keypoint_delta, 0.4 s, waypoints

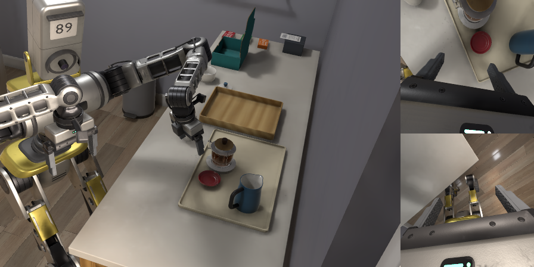R -258 733 835, 0 100 0, -68 0 -73, 110. L 55 838 1082, 24 95 19, 62 0 -79, 90. Base. Camera 1005, 6 59 80, 100 -10 0

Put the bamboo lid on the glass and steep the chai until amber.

done
